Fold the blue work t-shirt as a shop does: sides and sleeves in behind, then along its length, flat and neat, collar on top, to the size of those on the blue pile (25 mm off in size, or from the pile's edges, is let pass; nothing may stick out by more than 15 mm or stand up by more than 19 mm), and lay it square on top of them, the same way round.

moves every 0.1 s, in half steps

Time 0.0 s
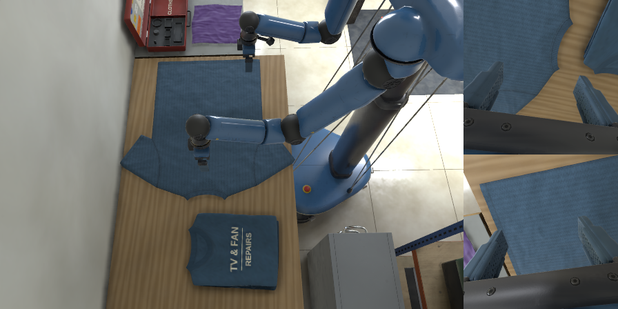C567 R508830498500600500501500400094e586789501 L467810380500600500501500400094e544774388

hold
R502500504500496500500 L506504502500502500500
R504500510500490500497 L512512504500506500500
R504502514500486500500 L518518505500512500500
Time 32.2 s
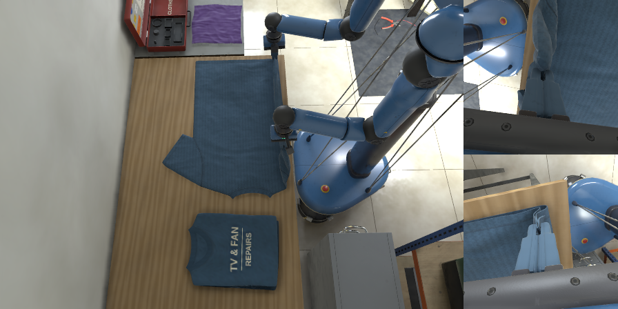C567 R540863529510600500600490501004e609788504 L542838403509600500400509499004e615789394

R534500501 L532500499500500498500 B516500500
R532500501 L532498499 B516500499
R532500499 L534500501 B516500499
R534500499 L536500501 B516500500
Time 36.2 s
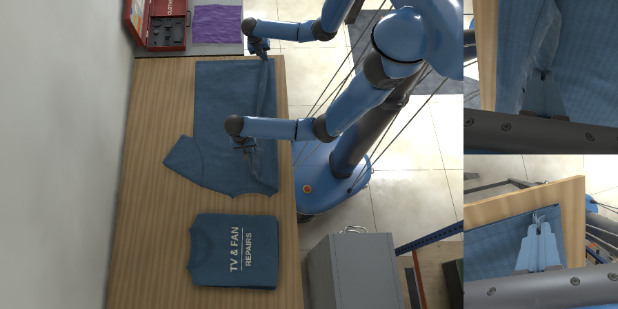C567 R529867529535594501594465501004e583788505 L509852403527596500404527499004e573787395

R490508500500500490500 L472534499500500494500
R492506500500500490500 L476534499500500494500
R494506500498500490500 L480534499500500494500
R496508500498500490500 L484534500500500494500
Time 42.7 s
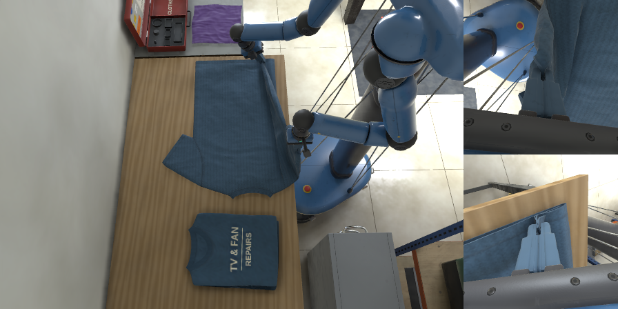C567 R527871529550587500587450501004e567785509 L556846403503600500400503499004e631780385

hold
hold
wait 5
L492496500500500498500
L482494500500500496500
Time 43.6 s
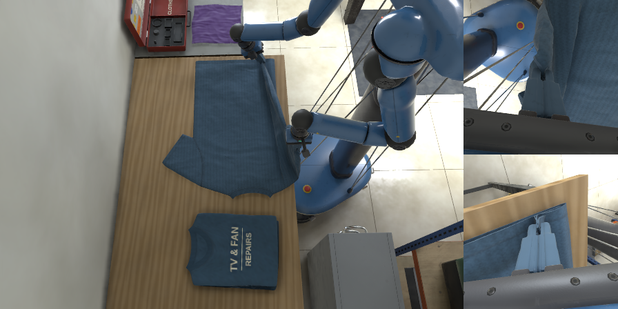C567 R527871529550587500587450501004e567785509 L555845403504600500400504499004e631780385

L476492499500500494500
L472492499500500494500
L468492499500500494500
L466494499500500492500
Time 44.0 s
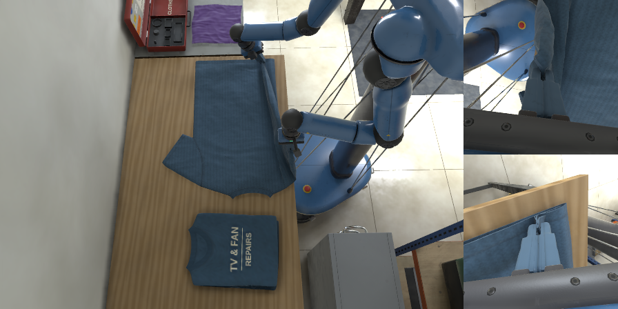C567 R527871529550587500587450501004e567785509 L548843403509600501400509499004e623784388

L464496499500500492500
L462498499500500492500
L460500499500500490500
L456502499498500490500
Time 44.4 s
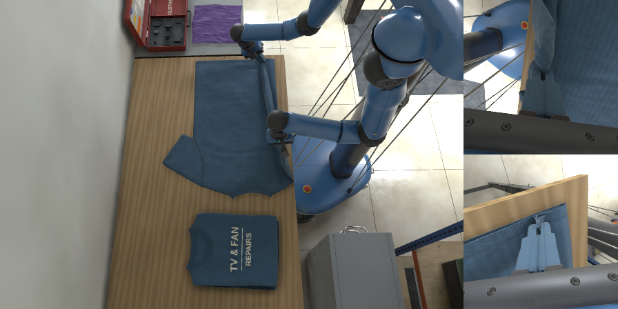C567 R527871529550587500587450501004e567785509 L539843403517599501401517499004e611787391

L454508501498500490500
L454512501500500490500
L454516499500500490500
L456518499500500490500
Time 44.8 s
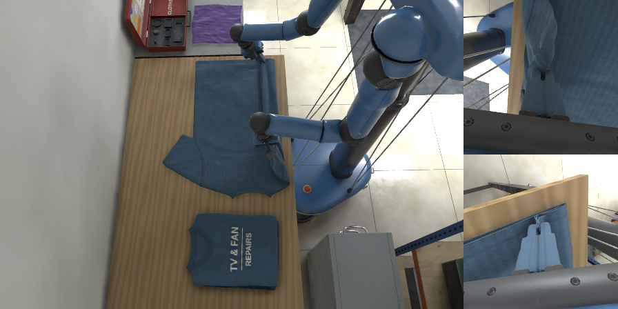C567 R527871529550587500587450501004e567785509 L529847403525597500403525499004e596789393

L458520501500500488500
L458522501500500488500
L460526499500500488500
L464530499500500488500
